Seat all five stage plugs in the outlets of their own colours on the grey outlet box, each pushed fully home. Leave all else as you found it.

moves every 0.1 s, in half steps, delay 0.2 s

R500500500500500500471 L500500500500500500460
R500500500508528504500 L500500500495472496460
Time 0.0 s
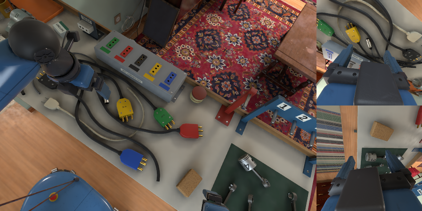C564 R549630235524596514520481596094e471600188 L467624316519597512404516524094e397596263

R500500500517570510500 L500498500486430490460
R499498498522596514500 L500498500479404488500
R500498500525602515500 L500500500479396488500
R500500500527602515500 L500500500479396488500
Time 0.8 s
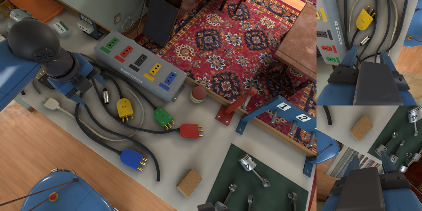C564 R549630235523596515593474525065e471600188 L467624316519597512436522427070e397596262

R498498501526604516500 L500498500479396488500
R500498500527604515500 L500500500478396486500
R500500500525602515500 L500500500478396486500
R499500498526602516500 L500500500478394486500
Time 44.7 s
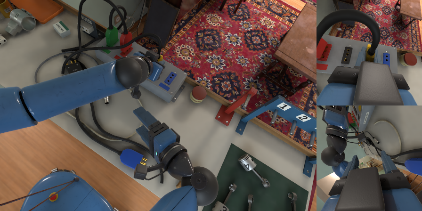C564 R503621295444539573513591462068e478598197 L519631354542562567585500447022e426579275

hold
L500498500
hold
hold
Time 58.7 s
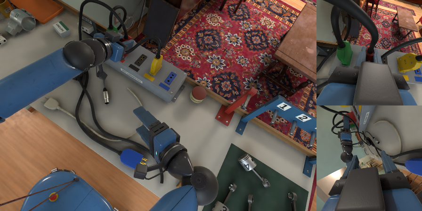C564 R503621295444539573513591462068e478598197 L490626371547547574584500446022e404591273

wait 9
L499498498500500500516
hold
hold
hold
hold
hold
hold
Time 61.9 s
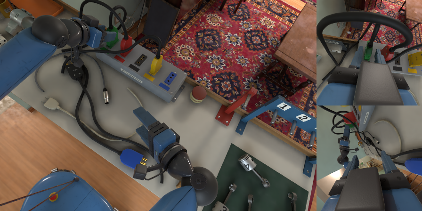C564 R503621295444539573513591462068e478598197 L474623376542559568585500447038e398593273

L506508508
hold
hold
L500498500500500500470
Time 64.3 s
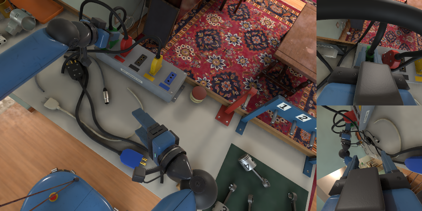C564 R503621294444538573514592462068e478598197 L477628380542559569585501447022e403589279

L501530504
L501520502497500502500
L501506502498500501500
L501494502500500500500
L501490502
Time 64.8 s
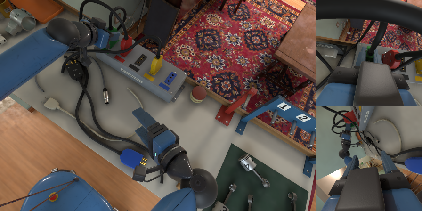C564 R503621294444538573514592462068e478598197 L477628380542559568585501447022e402590278

hold
hold
hold
L499498498
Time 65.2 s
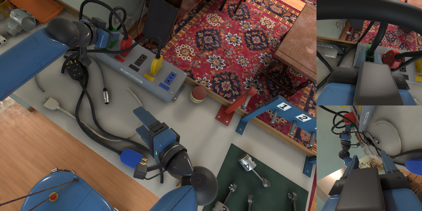C564 R503621295444539573513591462068e478598197 L477628380542560568585500447022e402590278

hold
hold
hold
L499498498500500500512
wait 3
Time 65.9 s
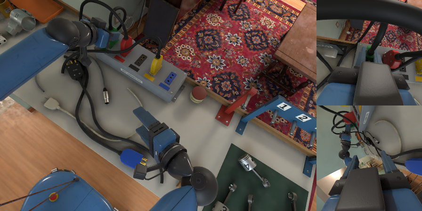C564 R503621295444539573513592462068e478598197 L477628380542560568585500447023e402590278

hold
L491486487
L481468469
L473462461493494500500
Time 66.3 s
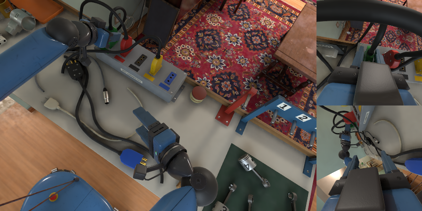C564 R503621295444539573513592462068e478598197 L476628380542560568585500447034e402590278

R497498499500500500466 L468468461484486501500
R484490511508504497500 L467480467478480503500
R466482528519512492500 L467490474473478504500
R448484544525516490500 L467496481471478503500
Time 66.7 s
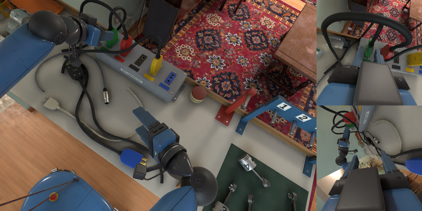C564 R503621295444538574514592463066e478598197 L470620372538565566588497453034e398593272

R430488553525516490500 L466498482471476503526
R418492561525516490500 L467500484471476503500
R415496564525516490500 L468502486473476504500
R416498565525516490500 L468504486472476505500
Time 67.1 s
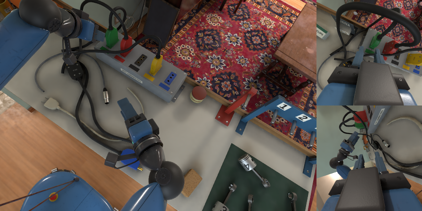C564 R490618305455528585517596477034e470599191 L464619367526579556595490470034e399593274

R417500567525516490500 L470506484471478503500
R422502566526516492500 L471506486471478503500
R430504563523514491500 L470508489471478503500
R447506556519512492500 L470508489472476502500
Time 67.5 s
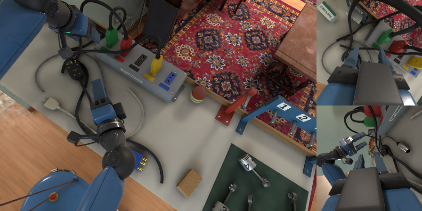C564 R471618320467514593522597493034e466600189 L457620363515590542599488489060e401590278

R463508548517512493500 L472510488473476504500
R479506529511508495500 L474510487472478505500
L474510487471478503500
R500500500 L475510488471478503500
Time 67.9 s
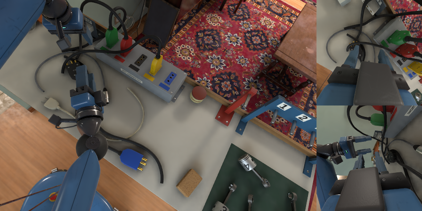C564 R461619330476503597527596504034e465599196 L451622361508596526599490507060e402588283

L476512487471478503500
L478514489472478502500
L478516489473476504500
L479518490473476504500
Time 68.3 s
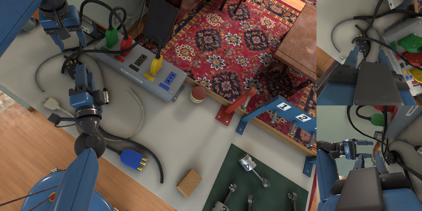C564 R460619332477502597528596505034e465599197 L445625358503600503596496528060e403584289

L483518490472478502500
L486522487471478503500
L490524490473478504500
L495516493482486503500
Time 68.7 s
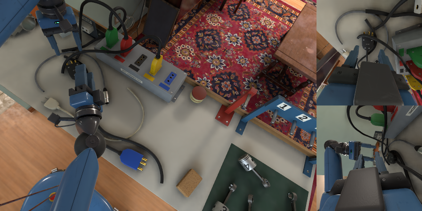C564 R460619332477502597528596505034e465599197 L441629356502598482590506544060e403581295

L498506497493494500500
hold
hold
hold
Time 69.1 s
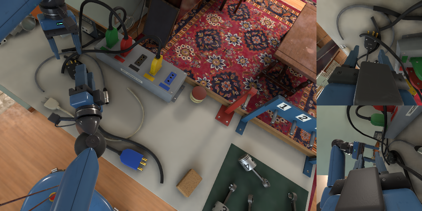C564 R460619332477502597528596505034e465599197 L440632355503596471585513551060e403577300

hold
R495500486507492500500 L503512493512502504497
R492500471513484498500 L505526487525502507500
R494500463517482496500 L506532484529502507500
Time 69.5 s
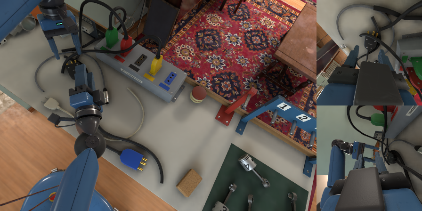C564 R460619331476501597528596506034e465599197 L440633355503596473585512551060e403577300

R494498463517480496500 L505532487529504507500
R493498466517480496500 L502534492522504507500
R494500470515484497500 L499536496513502505500
R496500483509490499500 L499534498507500503500
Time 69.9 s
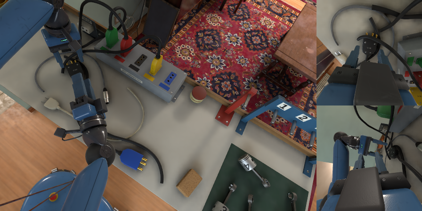C564 R459619324462490592528594521034e466599195 L441640351497600493586506551057e402585289

R497500495 L499532498
L499528498
L499522498
L499512498
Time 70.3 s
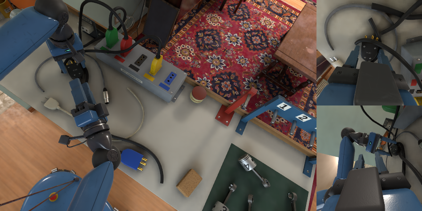C564 R458619320457486589527592528034e466599195 L441647351495600497586506551057e401587285

hold
hold
L500500500500500500479
hold
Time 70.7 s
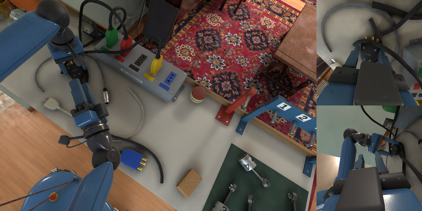C564 R458619320457486589527592528034e466599195 L441649351495600498586506551057e401587285

hold
hold
hold
hold
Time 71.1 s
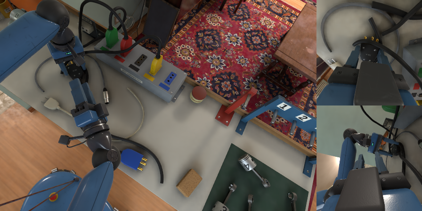C564 R458619320457486589527592528034e466599195 L441649351495600498586505551054e401587285

L501500497
L507496485
L515488473
L517466471501496497500
L512450475503488493500
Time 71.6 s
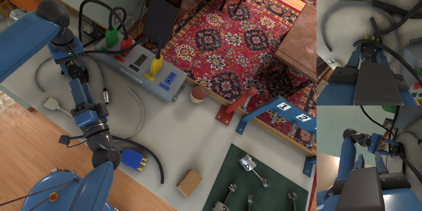C564 R458620320457486589527592528034e466599195 L442649350495600498586506551049e401588284

L508450480502480489500
L506456484504474485500
L504462488506470484500
L502468492506470484500
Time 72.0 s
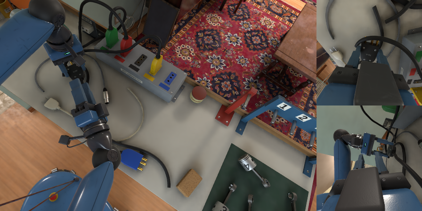C564 R458619320457486589527592528034e466599195 L445640344500600499581501558049e399590280

L503468493506470484500
L502470492504470485500
L502470492504470485500
L501470494506470484500
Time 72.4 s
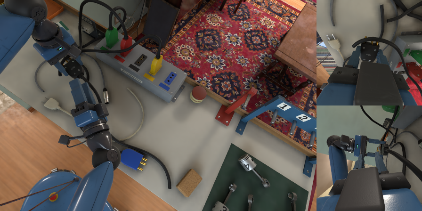C564 R458619320457486589527592528034e466599195 L445633342512599506565488575049e395593274

L501472494506470484500
L500472493506470484500
L500472493506470484500
L498470494506470484500
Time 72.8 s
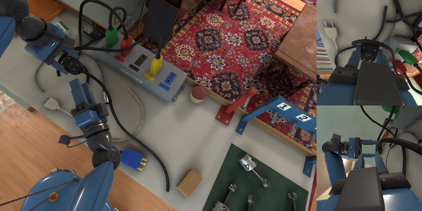C564 R458619320457486589527592528034e466599195 L446627341521597513545478587049e392595270

L498468494506470484500
L498470494506472484500
L498482497505484489500
L499492498
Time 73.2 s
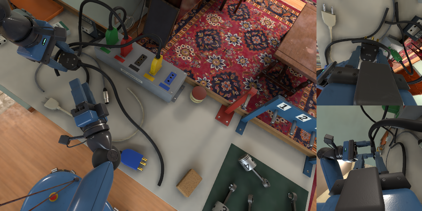C564 R458619320457486589527592528034e466599195 L445621340528593522524471593049e388597264

hold
hold
L500500500
R497498507501500497500
